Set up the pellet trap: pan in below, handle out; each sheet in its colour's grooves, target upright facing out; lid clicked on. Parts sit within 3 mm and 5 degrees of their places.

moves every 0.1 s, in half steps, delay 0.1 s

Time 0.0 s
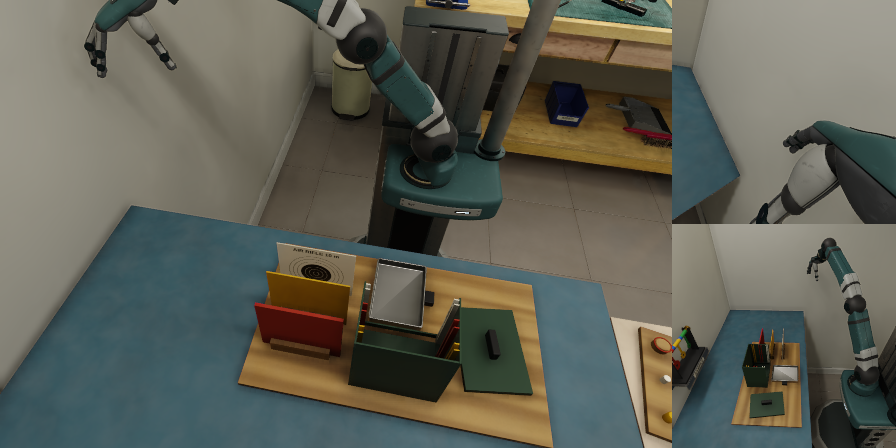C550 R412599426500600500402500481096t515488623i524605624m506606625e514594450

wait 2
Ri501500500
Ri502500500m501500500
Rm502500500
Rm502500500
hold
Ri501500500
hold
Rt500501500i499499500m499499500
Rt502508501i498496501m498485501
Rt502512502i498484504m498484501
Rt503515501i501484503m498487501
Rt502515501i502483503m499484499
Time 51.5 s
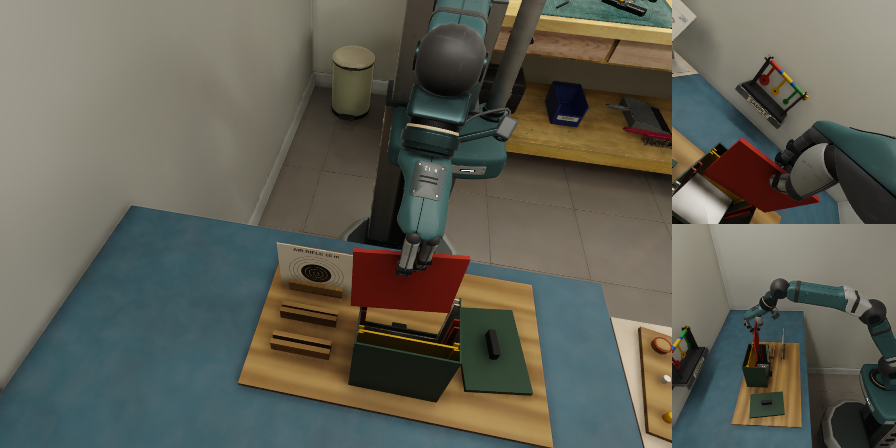C550 R527607328495600498477497403002t515538624i524553626m506556625e556575442

hold
R502498500500500500500
R502498500
hold
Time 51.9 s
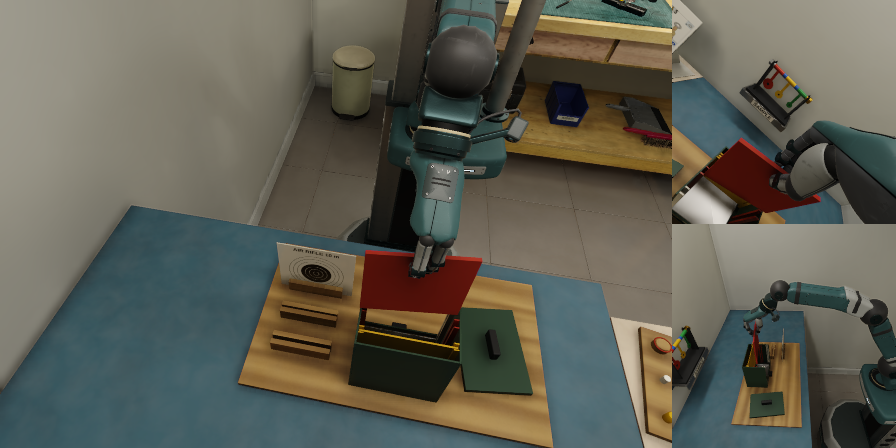C550 R529608328496600498477497403002t515538624i524553626m506556625e557574442

hold
Rt502511496m500495498
hold
hold
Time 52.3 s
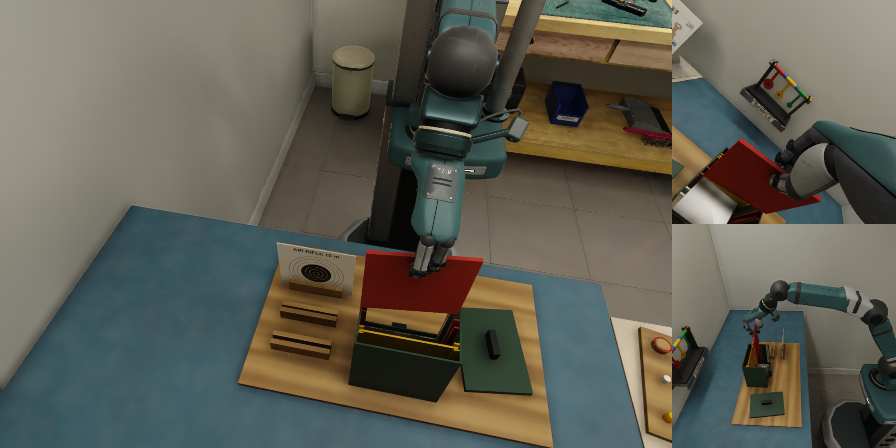C550 R529608328496600498478497403002t515538624i524553626m506556625e557574442

hold
Rt501512496
hold
hold
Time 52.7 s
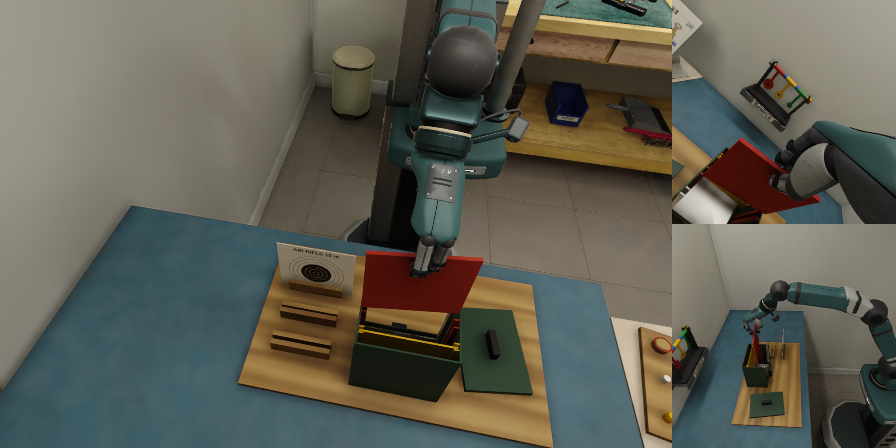C550 R529608328496600498478497403002t515538624i524553626m506556625e557574442

hold
hold
R498500500498504498500
R494500499499508494500
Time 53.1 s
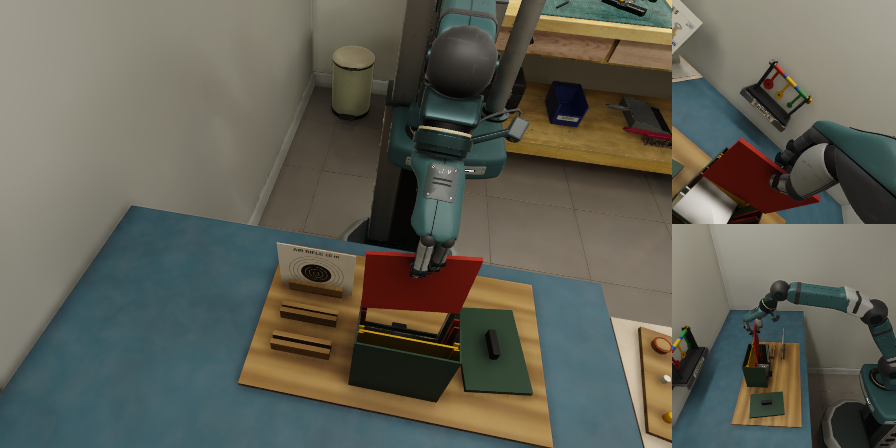C550 R529608328496600498477497403002t515538624i524553626m506556625e557574442

R494500501499510494500
R494500501497510493500
R496500501497510493500
R496500501499510494500
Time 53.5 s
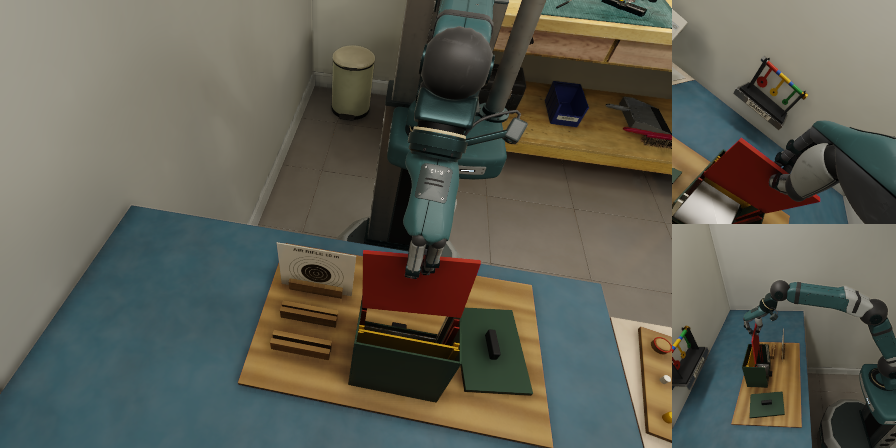C550 R528608328501600496470497405002t515538624i524553626m506556625e557574442

R496500499
hold
hold
hold
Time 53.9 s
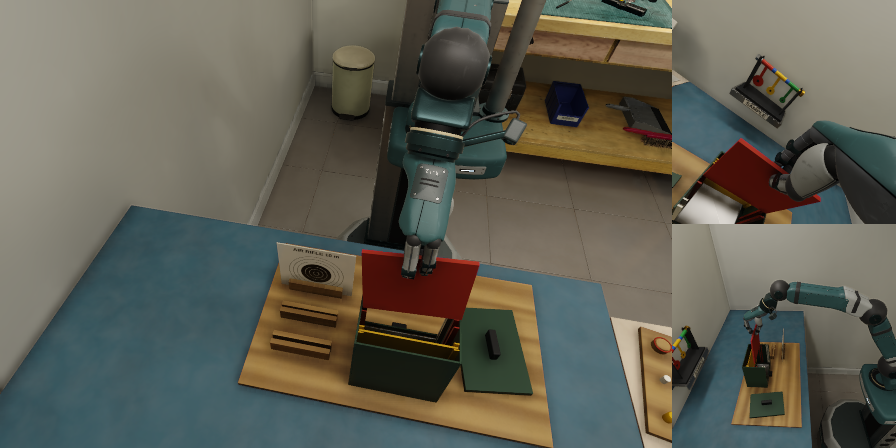C550 R528608328503600496467498406002t515538624i524553626m506556625e556574442

R500500500
R502504500
R502508500500502498500
R502508500
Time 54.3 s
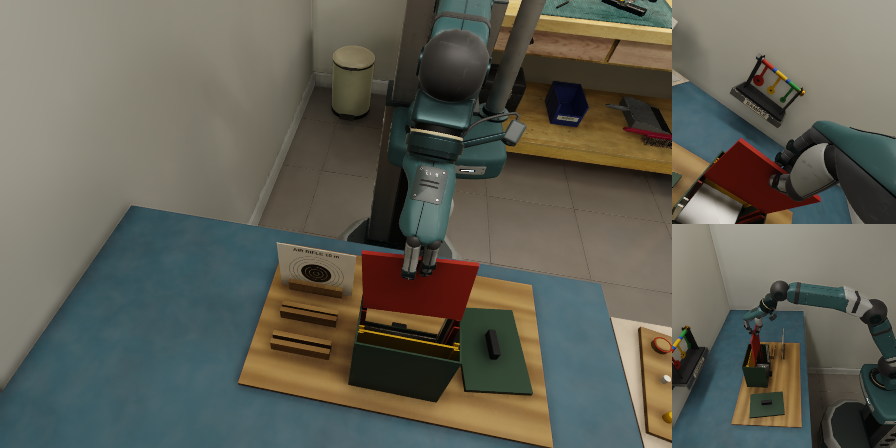C550 R528609328504600496467498406002t515538624i524553626m506556625e556574442

R500508500500500500500
R498508502
R498506502
hold
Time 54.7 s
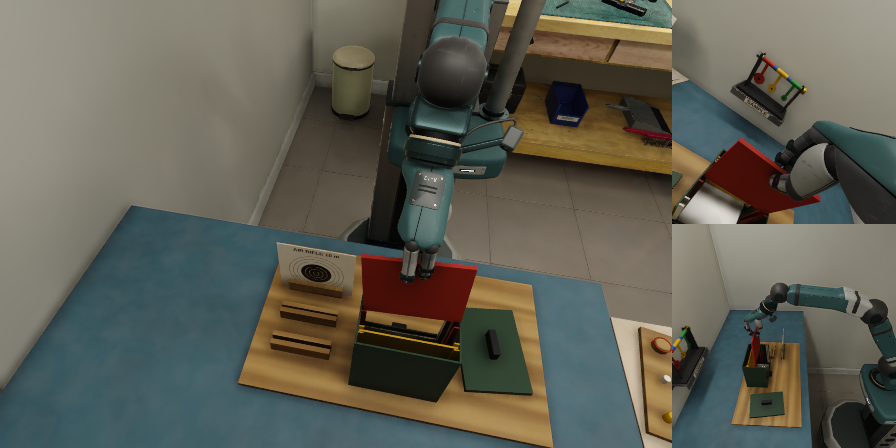C550 R528611328504600496466498406002t515538624i524553626m506556625e556574442

hold
R500500500
R500504502
R498508502
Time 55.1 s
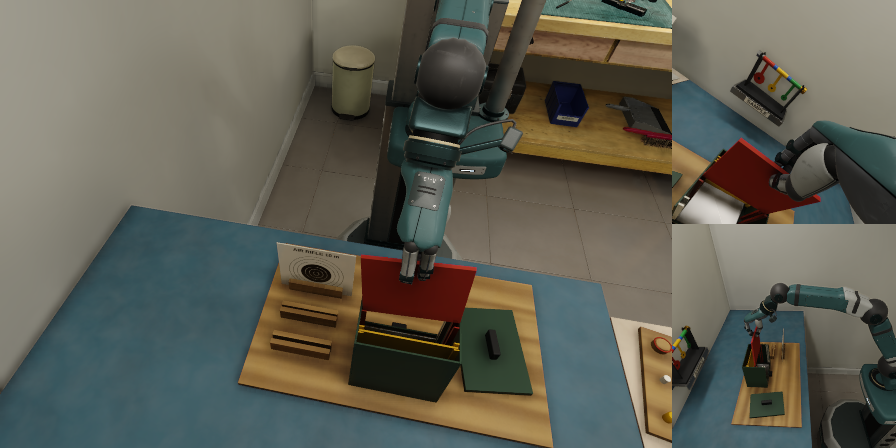C550 R528611328504600496466498406002t515538624i524553626m506556625e556574442

R498510502
R500510500
R500508500
R502506500
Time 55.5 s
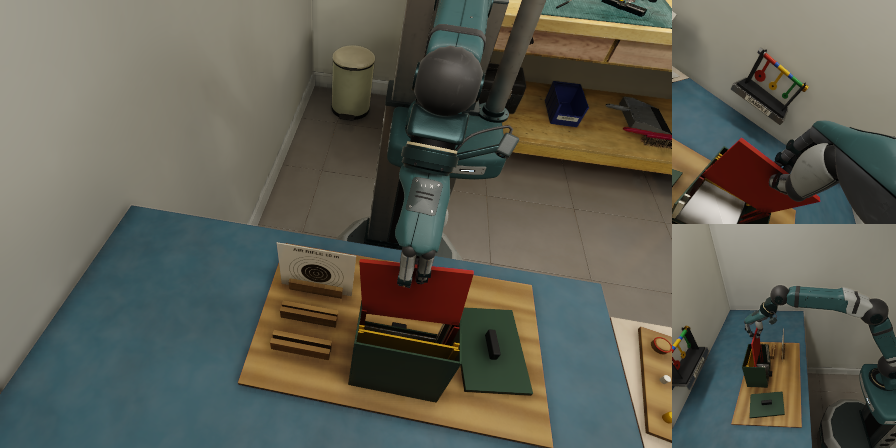C550 R528613328504600496466498406002t515538624i524553626m506556625e557574443

R502506500
hold
hold
R502502500
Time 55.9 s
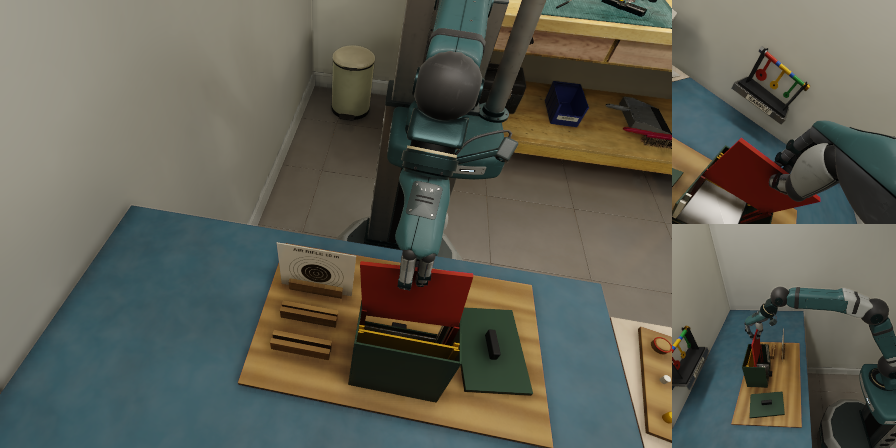C550 R528615328504600496466498406002t515538624i524553626m506556625e557574443

R506516499
R511532498498500498500
R513546496
R511556498
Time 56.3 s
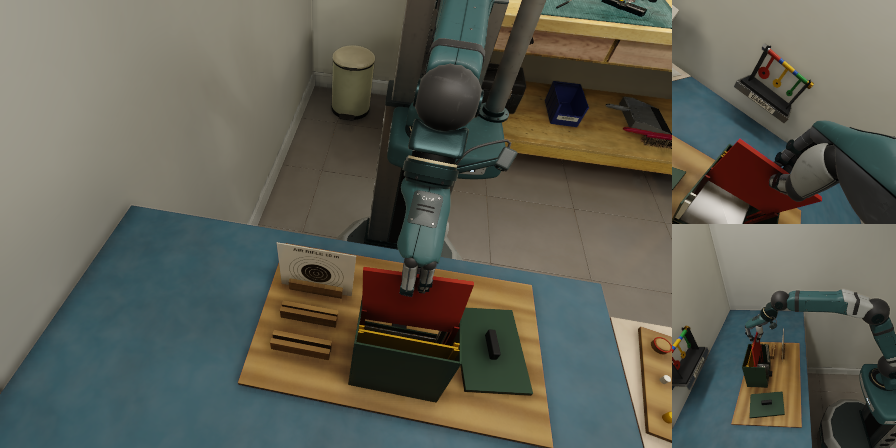C550 R529620328504600496466498406002t515538624i524553626m506556625e557573443

R506562499
R504562499
R504560499
R502560500
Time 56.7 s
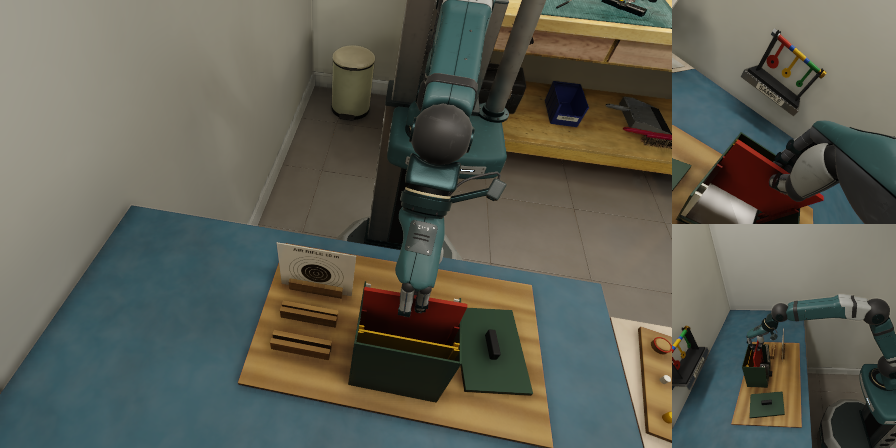C550 R530633327505600496466498406001t515538624i524553626m506556625e557573443

R502554500
R500544500
R500532500
R500522500
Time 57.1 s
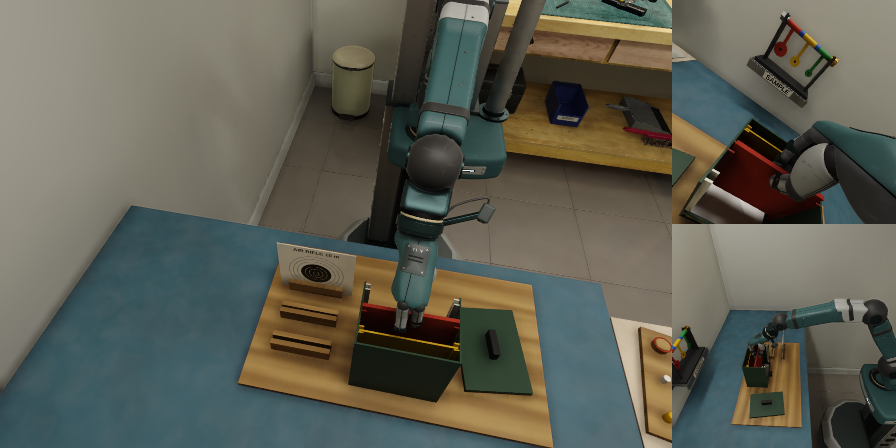C550 R530644327505600496466498406001t515538624i524553626m506556625e557574442

R500510500
hold
hold
hold
R502502500t501506498i499496498m500498499
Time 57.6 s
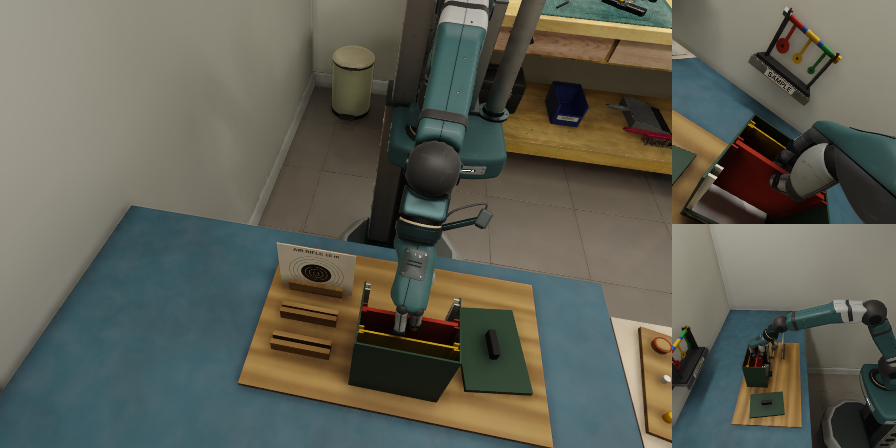C550 R530646327505600496466497406001t515538624i524553626m506556625e557574441

R502502502t499500500i500499500m500499500
R501500504t500498500i500502500m500502500
R499498504t500496500i500504500m500504500
R500498502t500496500i500505500m500505500
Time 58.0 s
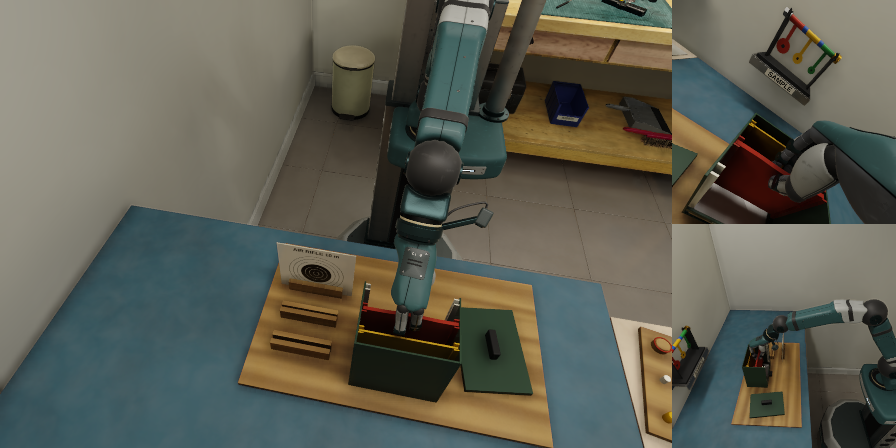C550 R531646328505600496466498406005t515536624i524554626m506557625e557574442

Rt500498500
Ri500505500m500501500
hold
R500496500t500495500i500507499m500505500
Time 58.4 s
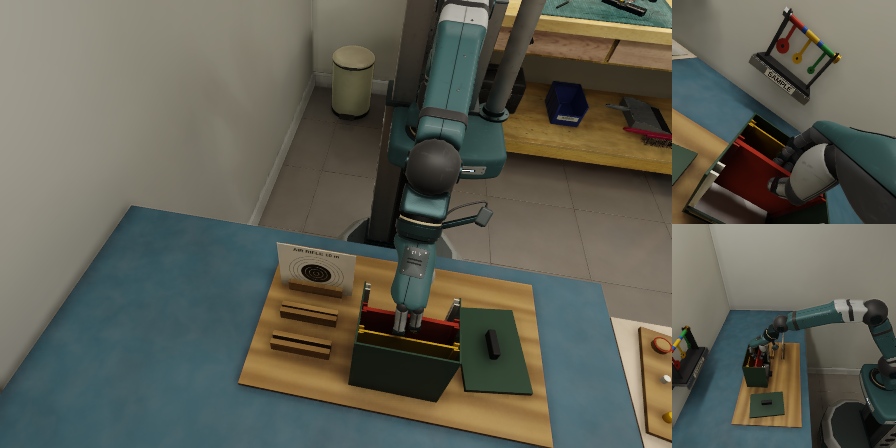C550 R531646328505600496466498406012t515533624i524560626m506561625e557574442

R500478502t500493500i500507500m500507500
R499460506501504496500
R489458514503522484500
R475466522506540473500
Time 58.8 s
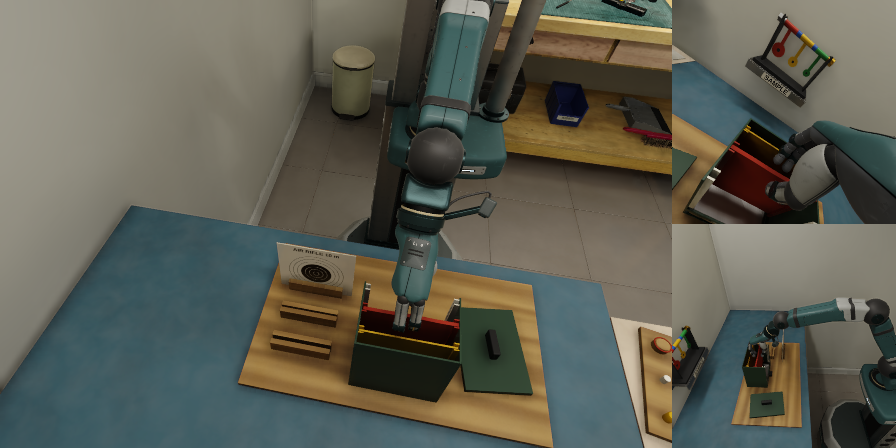C550 R530640329507600496463499407025t515527624i524567625m506567625e557573443

R469478524507550467500
R466486526507554467500
R466492528507556467500
R465494530506556469500
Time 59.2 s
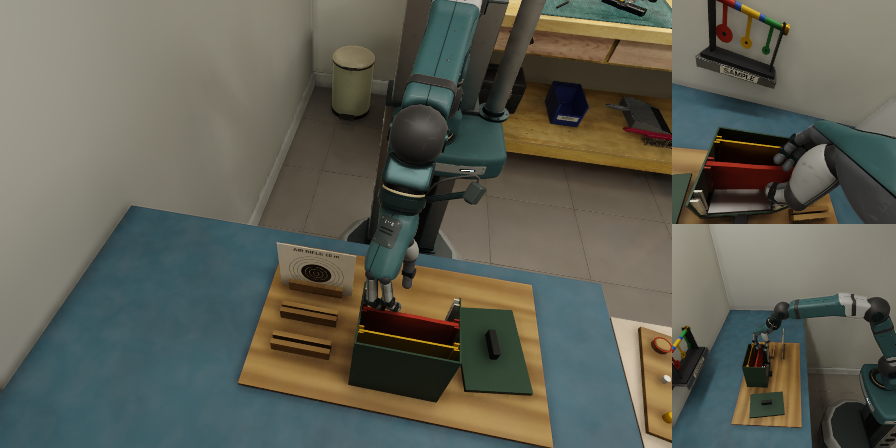C550 R525635334530595493433516428026t515526624i524567625m506568625e555573445

R467496530506556471500
R467498530508558471500
R468500528508558471500
R467502530507558473500
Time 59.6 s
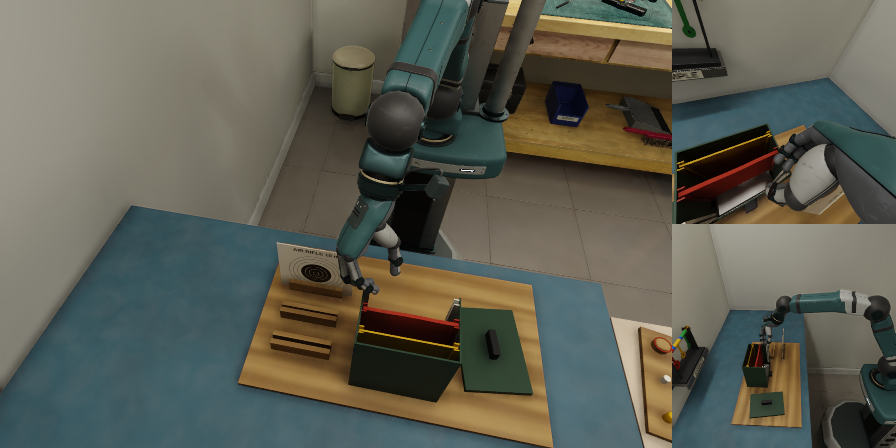C550 R519634340545587481414536463026t515526624i524567625m506568625e553573446

R469502531507560475500
R469502531509560475500
R471504531509560477500
R471508531510562480500
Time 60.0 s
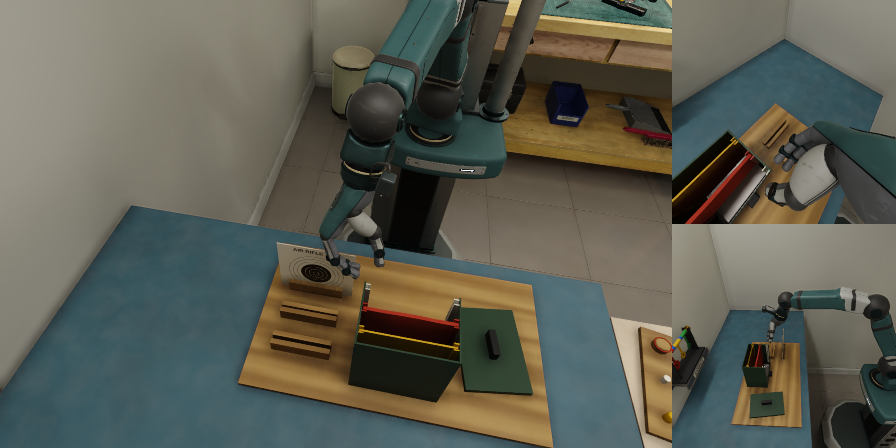C550 R513635346548580464416553505026t515526624i524567625m506568625e551573447

R471508531510562480500
R472508529510562482500
R473510531511562484500
R473510531513562484500
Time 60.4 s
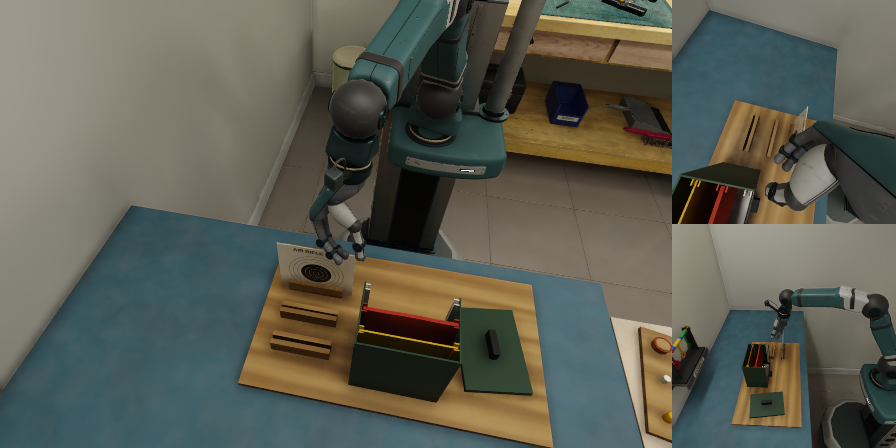C550 R507636352539577449436563545026t515526624i524567625m506568625e549573447

R474510527513562486500
R474512527515562489500
R476514528515562489500
R476514526516564491500
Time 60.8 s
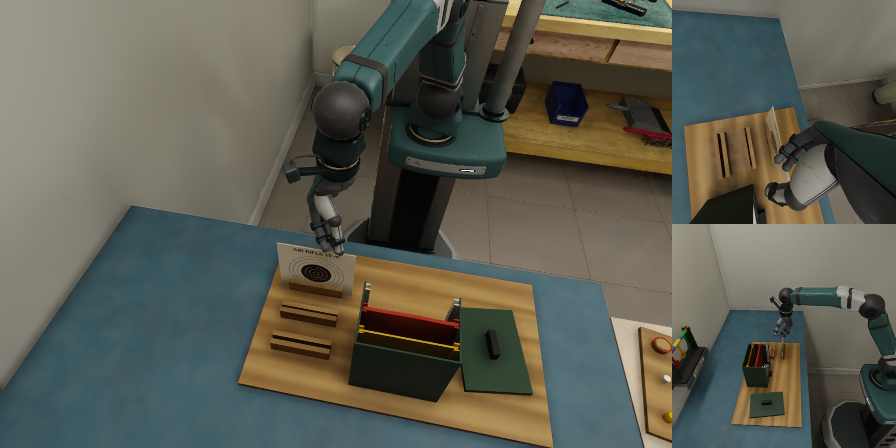C550 R500639359520579442472561574026t515526624i524567625m506568625e547574446

R477512524516562493500
R479514522515556495500
R484512519513544496500
R487508512511532498500
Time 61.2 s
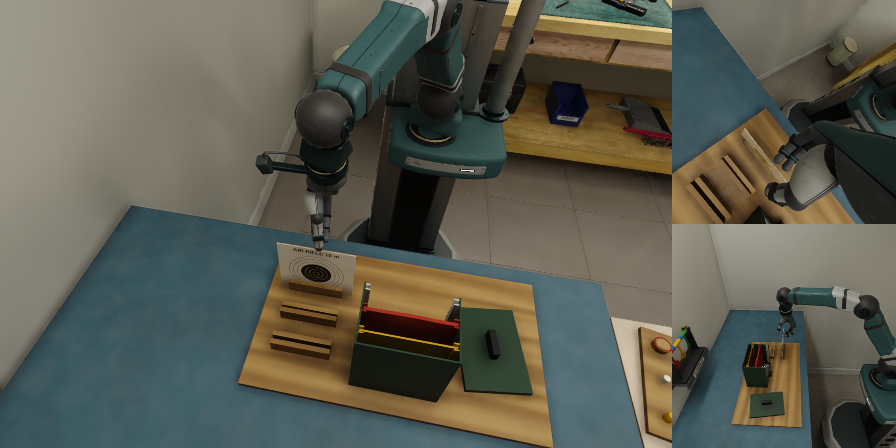C550 R495642364499585447510552585026t515526624i524567625m506568625e543577443

R495502505506516499500
R500502502
R500500500500500500500
hold
R500502500
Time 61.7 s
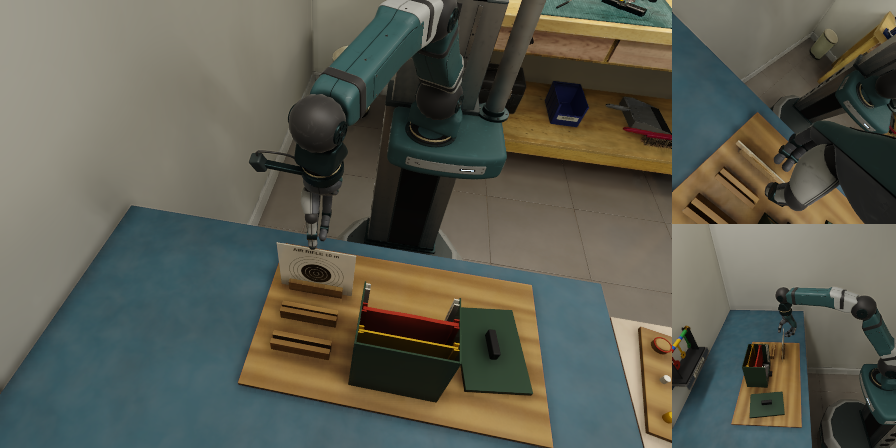C550 R493643365495587451520549585026t515526624i524567625m506568625e542579441

R500516500
R500528500
R500536500
R500538500
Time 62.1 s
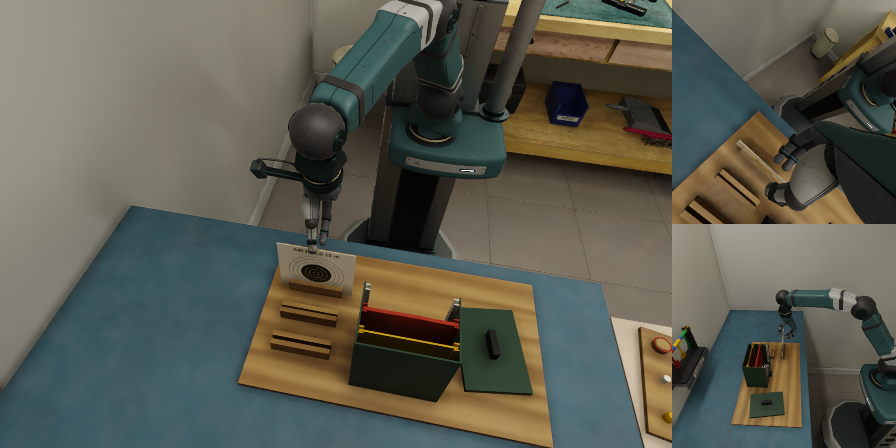C550 R493647365495587451519549585026t515526624i524567625m506568625e542579441

R502532500
R500522500
R500510500
R500504502
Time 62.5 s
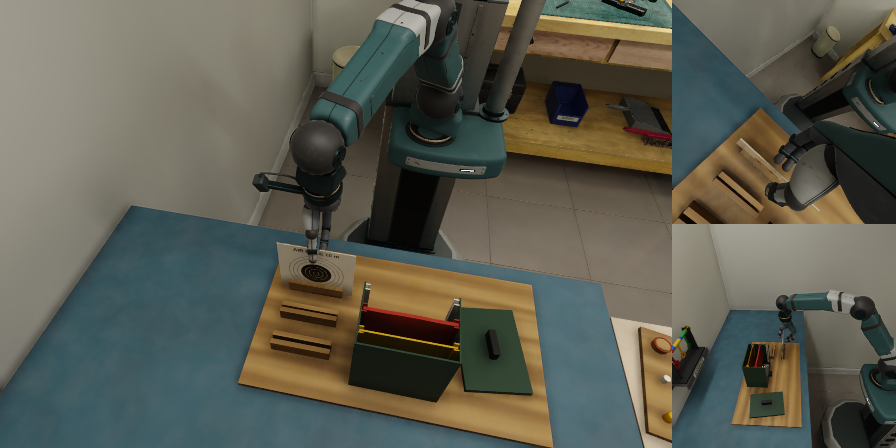C550 R493653365495587451519549585026t515526624i524567625m506568625e541579440

hold
hold
Rt500504500i500495500m500496500
hold
Rt500504500i500494500m500496500
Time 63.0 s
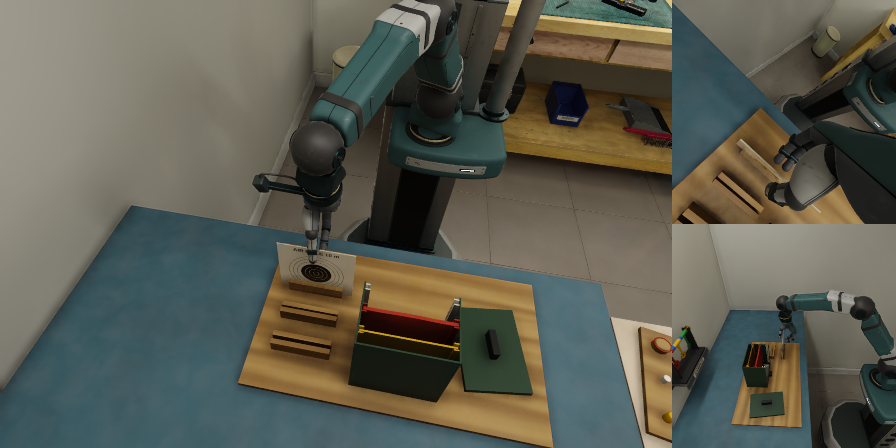C550 R493653365495587451519549585025t515527624i524566626m506567625e541579440

Rt500504500i500494500m500496500
Ri500494499m500496500
Rt500503500i500494499m500496500
Rt500503500i500495500m500496500
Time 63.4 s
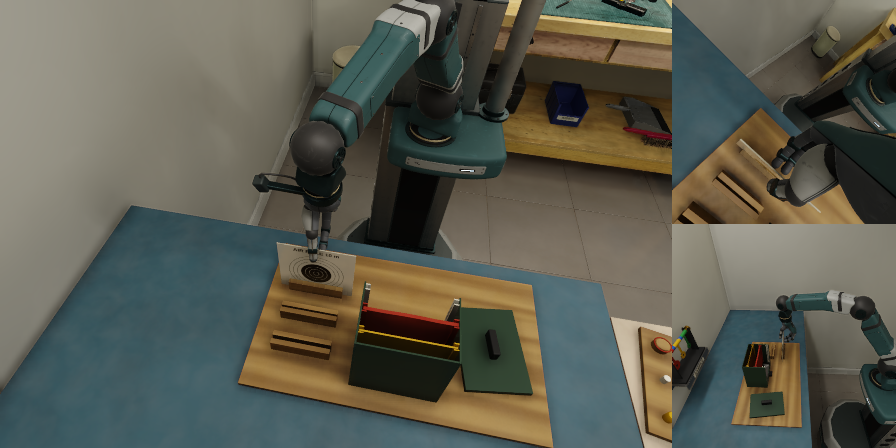C550 R493653365495587451519549585013t515532624i524558625m506561625e541579440

Rt500504500m500496500
Rt500504500i499496500m500496500
Rt500504500i499496500m500496500
Rt500499500i500499500m500496500
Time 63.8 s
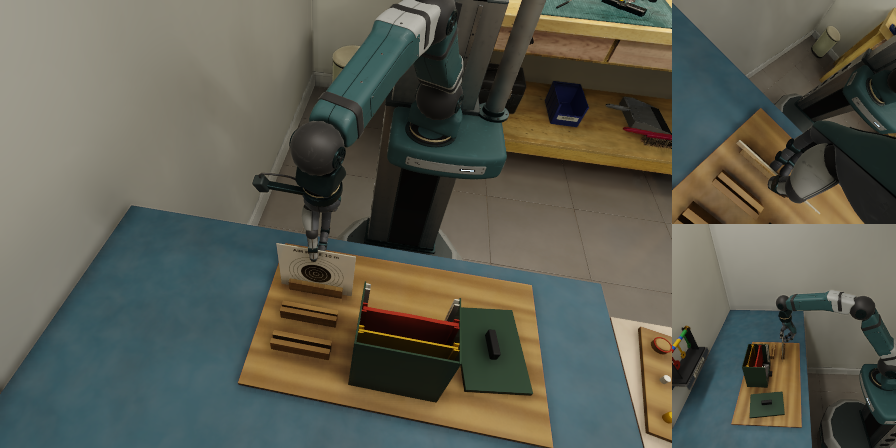C550 R493653365495587451519549585005t515535624i524554626m506557625e541579440

Rm500495500
Rt500504499i499497499m500500499
Rt501509498i499495499m500500499
Rt501513496i498494498m500498498
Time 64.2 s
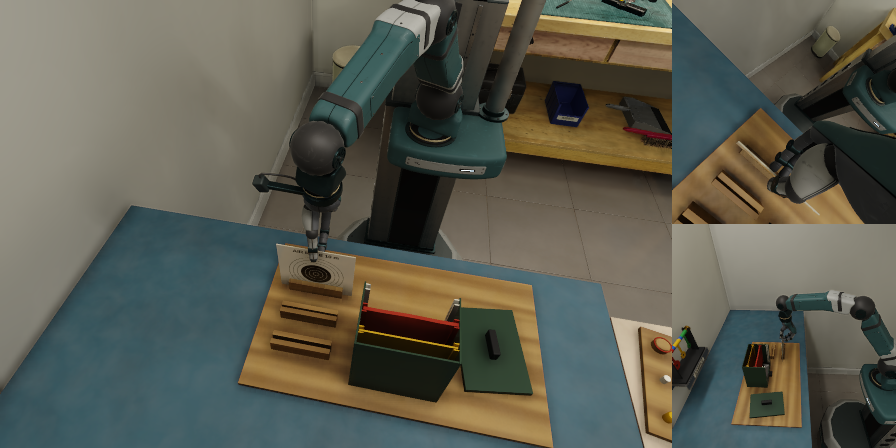C550 R493653365495587451519549585004t515534625i524553626m506553625e541579440

Ri498493497
Rm500496498
hold
hold
R500482502
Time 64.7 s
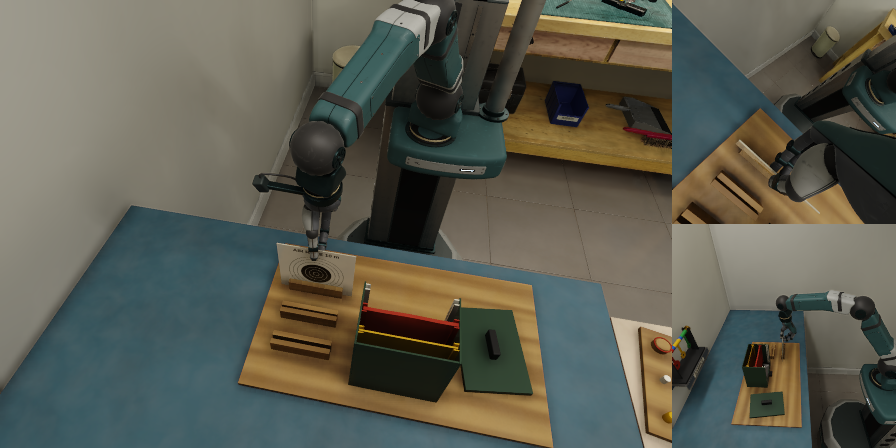C550 R494653366495587451520549585001t516537624i524553626m507554624e541579440

R501464506
R504458519498502502500
R506462532500504500500
R506466540500504500500
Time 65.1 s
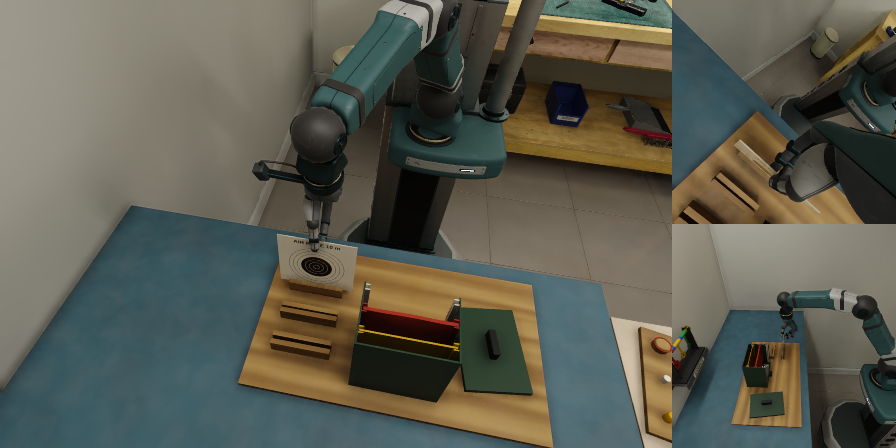C550 R494647367494587451520549585001t515537624i524553626m507553624e543577443

R508470542
R509472545500504500500
R508470540
R506462530
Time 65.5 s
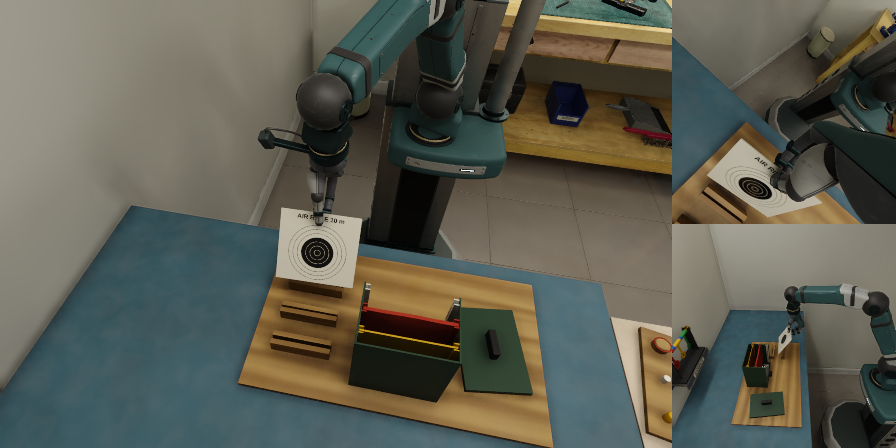C550 R496640377493587451522550584000t515539623i523551625m507553624e546572451

R506454522500502500500
R503454515
R502462511
R501476504
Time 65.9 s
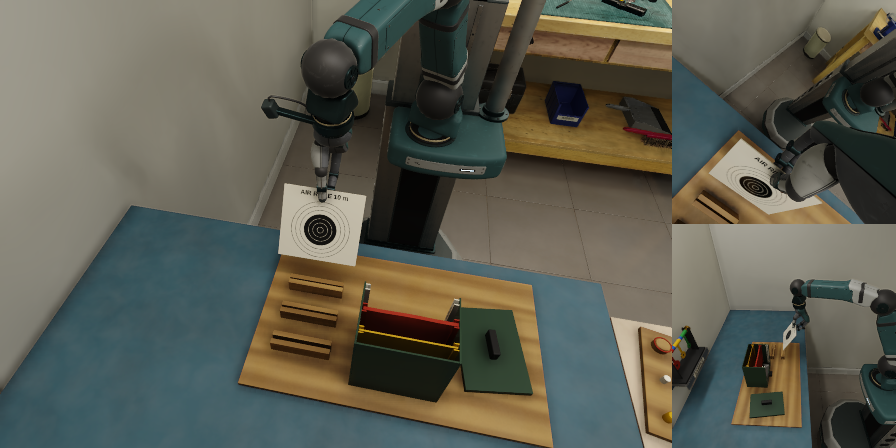C550 R497631382492587451523550583000t515539623i523551625m507553624e549569456

hold
R500500500
hold
hold
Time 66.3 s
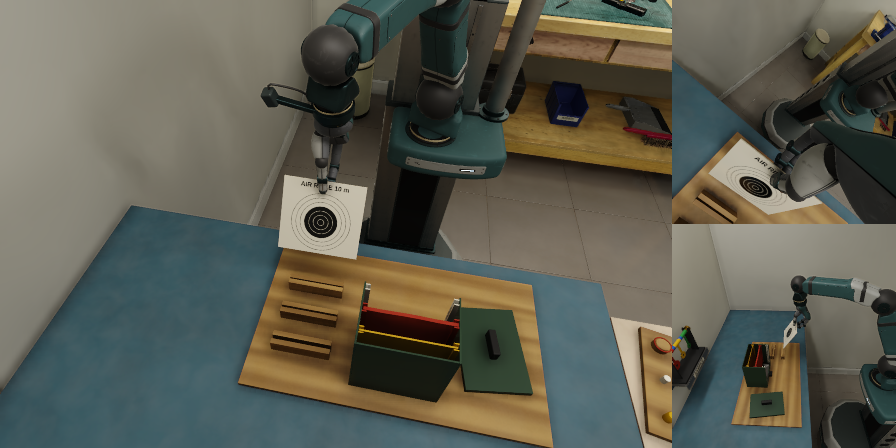C550 R497628383492587451523550584000t515539623i523551625m507553624e549569457

hold
R505492493498486500500
R509482485492470500500
R515474478487458504500
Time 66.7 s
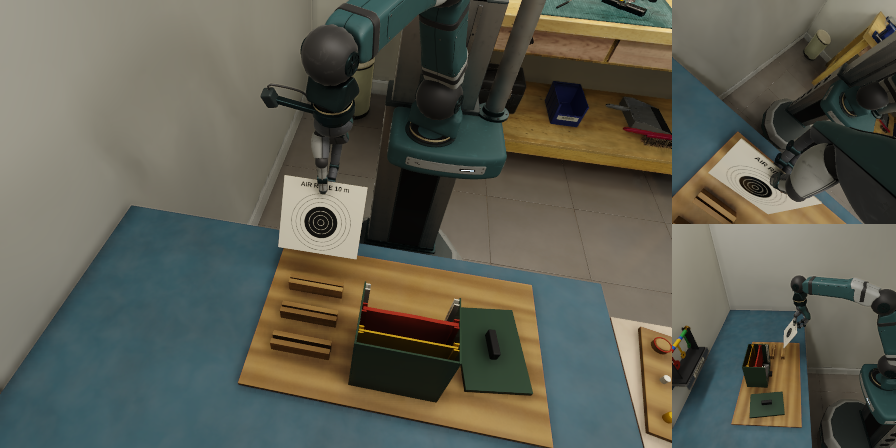C550 R497628382494586450520550584000t515539623i523551625m507553624e549569456

R517470475485448505500t501507498m499496498
R518470471484444507500
R520472471486444507500
R520472469488442508500
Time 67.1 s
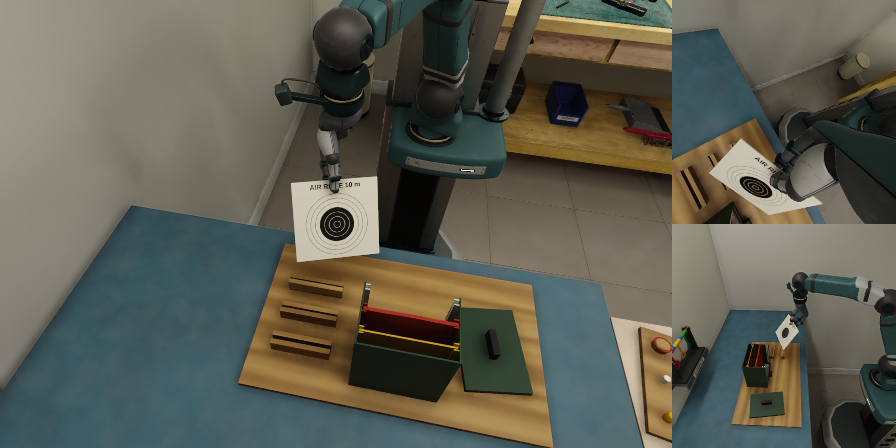C550 R502622376511581442488559580000t515539623i523551625m506553624e552568458

R518472469488442510500
R518476469487444512500
R520476469489444512500
R520476469489444512500
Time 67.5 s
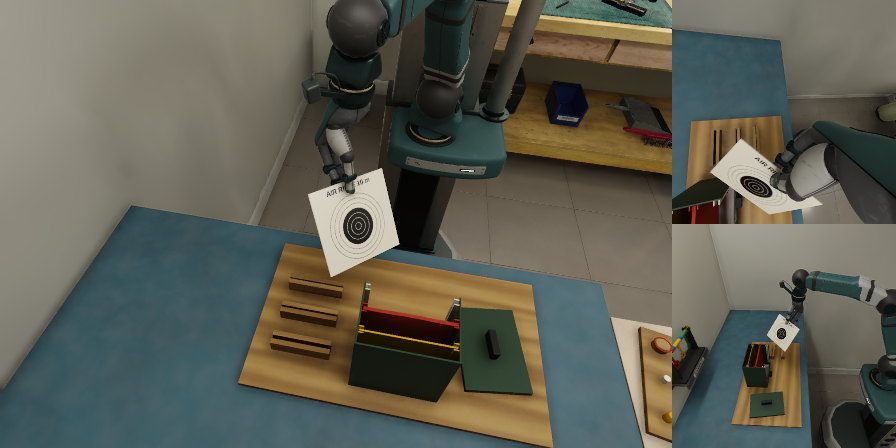C550 R507616370531577444452563561000t515539623i523551625m506553624e553567459

R521480467491444515500
R521480467491444516500
R523482468491444516500
R523482468493444517500
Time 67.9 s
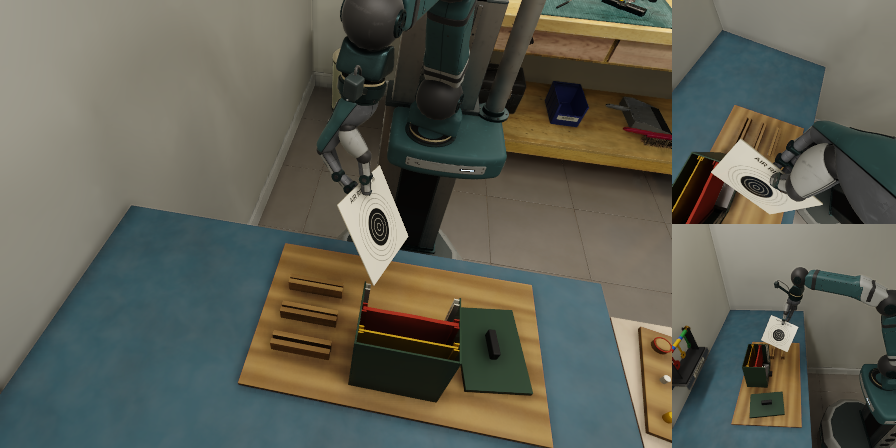C550 R511611363544578455425559530000t515539623i523551625m506553624e554567458

R523482466492444519500
R523486466492446519500
R525486466494446521500
R525488466494446521500
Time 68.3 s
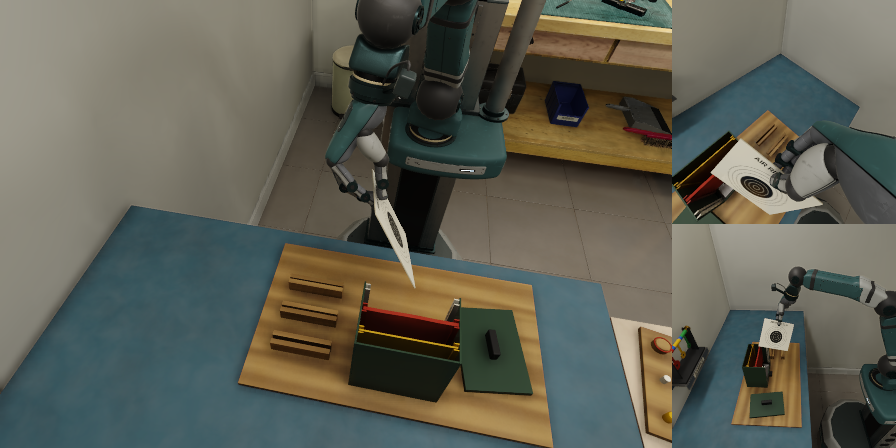C550 R516607357549583471413549492000t515539623i523551625m506553624e555568456

R525490468493446523500
R527492469493446523500
R529494469493448525500
R527494467493448525500
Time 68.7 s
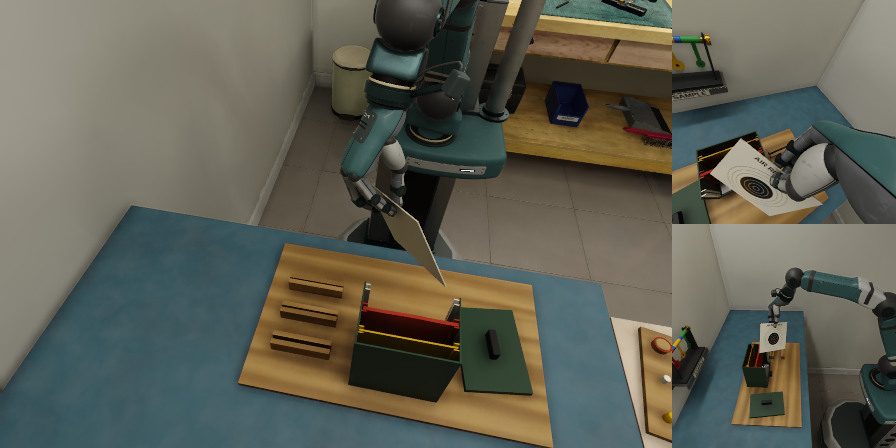C550 R521606350542590487417532455000t515539623i523551625m506553624e556569454

R529496469494448527500
R529500469494448527500
R529502469494450529500t500507498i499496498
R529502469494450529500
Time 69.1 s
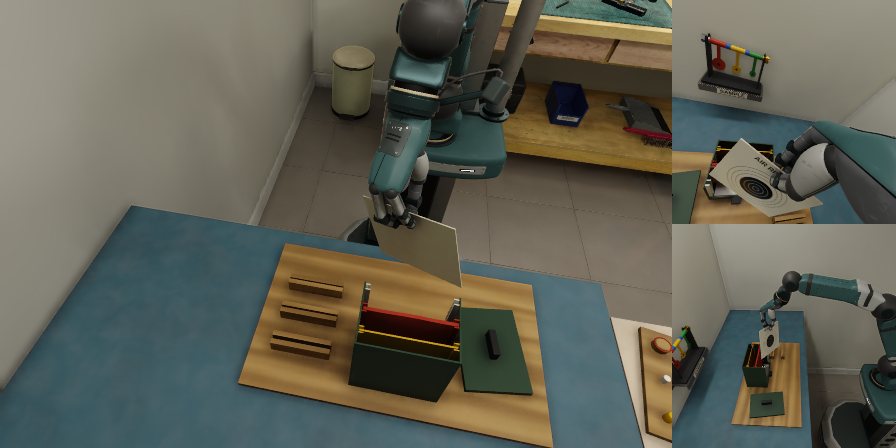C550 R526605344526596497437515424000t515539623i523551625m506553624e557569452

R530504471494452529500
R525504478495460525500
R520504484496472520500
R510502492498486510500
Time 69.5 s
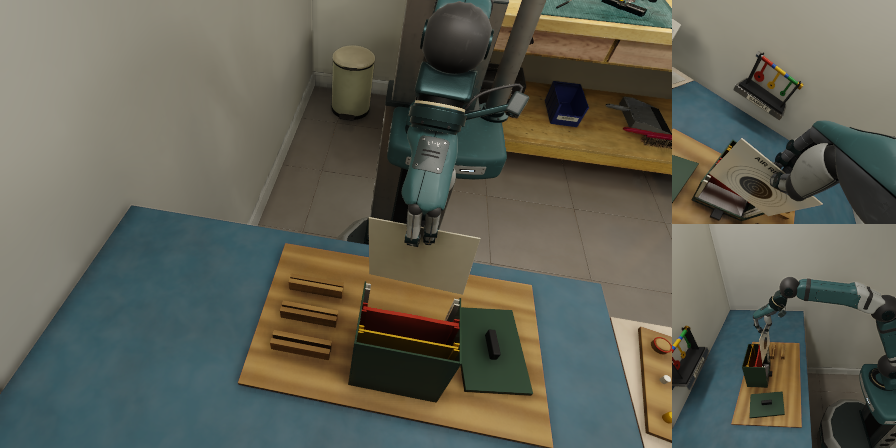C550 R531606338505600499465501406000t515539623i523551625m506553624e559569451

hold
R502500500500500500500
hold
hold
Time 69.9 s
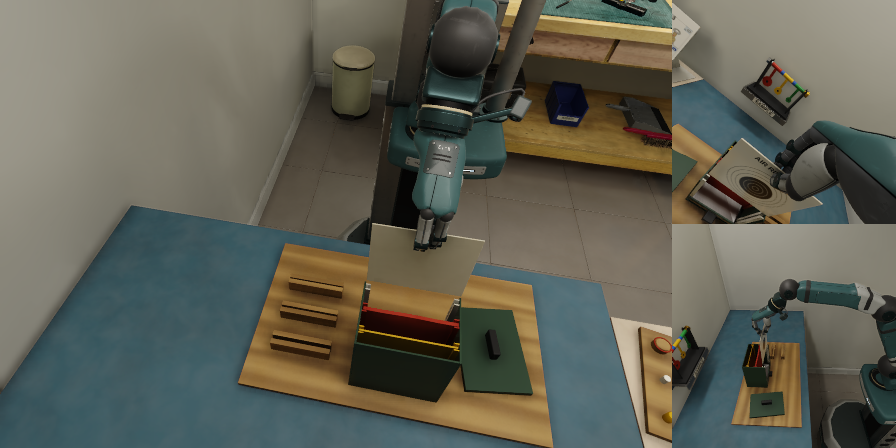C550 R532606337501600498471499404000t515539623i523551625m506553624e559569451

R500498500500500500500
Rt502506498i499496499
R500500500
hold
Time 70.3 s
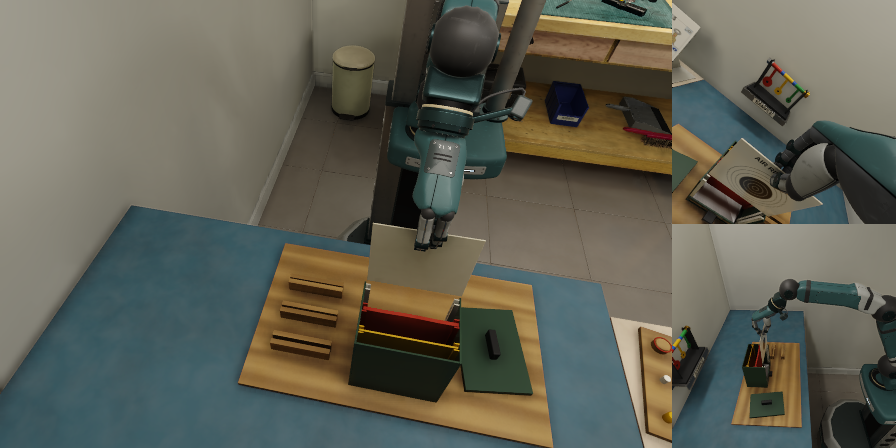C550 R532606337501600498471498404000t515539623i523551625m506553624e559569451

Rt502506498
hold
hold
hold
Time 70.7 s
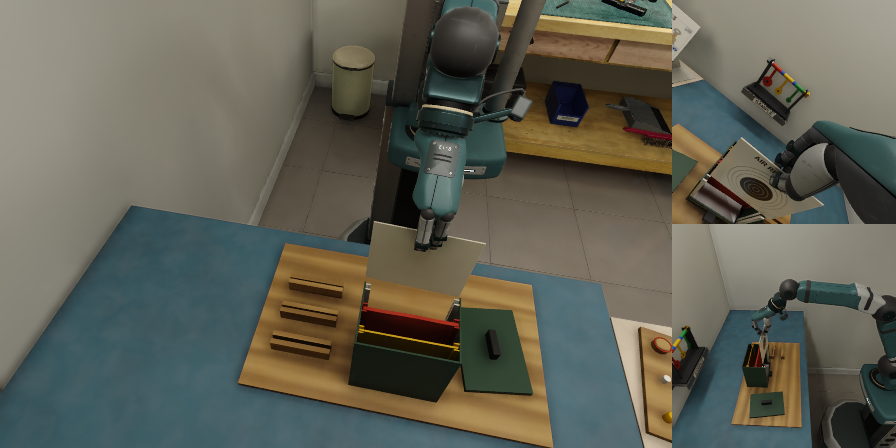C550 R532606337501600498471499404000t516539623i523551625m506553624e559569451

hold
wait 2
R502504498500496502500
R506510499499494504500
R508512500497494504500
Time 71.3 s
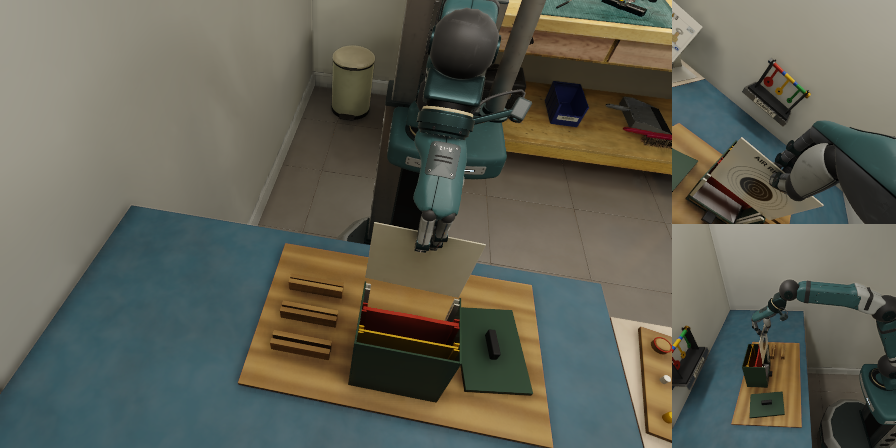C550 R532607337500600498473498404000t516539623i523551625m506553624e559569451

R508512500497494504500
hold
R500502500500498502500
hold
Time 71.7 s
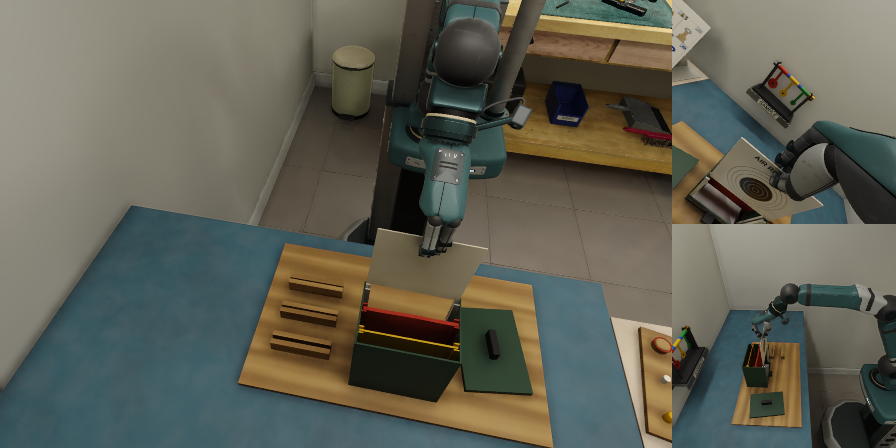C550 R533609336498600497476496403000t516539623i523552625m506553624e560569452

hold
R500500500
R500504500
R500508500
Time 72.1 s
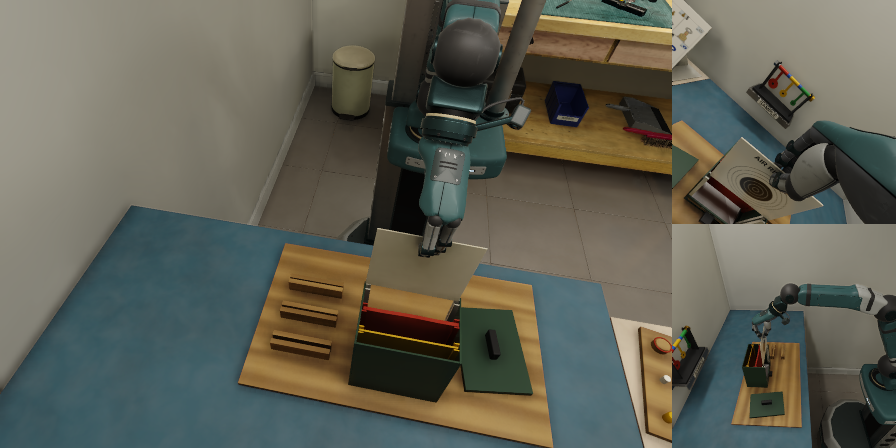C550 R533609336497600497477496403000t516539623i523552625m506553624e560569452

R502510500
R504508499
R506506499
R504508501500500500500
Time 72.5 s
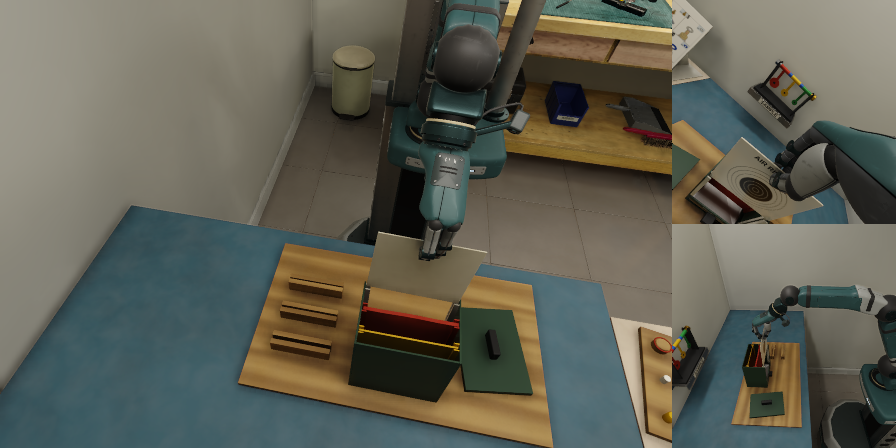C550 R534611336498600497477496403000t516539623i523552625m506553624e560569453

R500508500
R498508500
R498508500
hold
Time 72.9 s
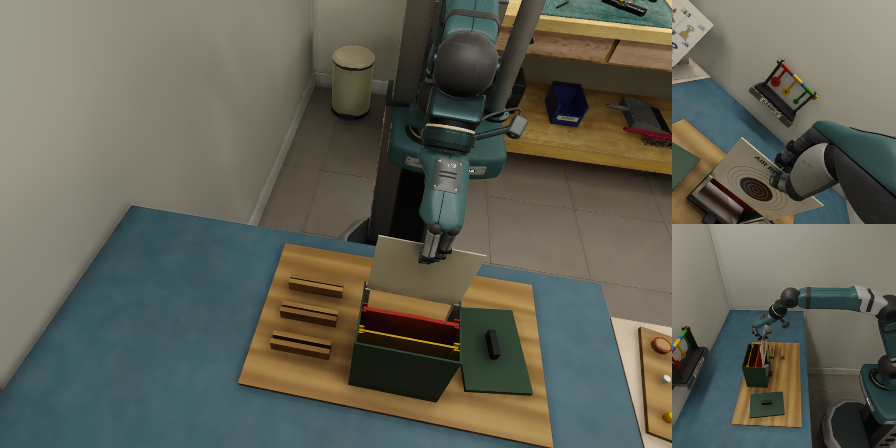C550 R534613336498600496477496403000t516539623i523552625m506553624e560569453

hold
hold
R498518502
R496538501
R494550501500500502500
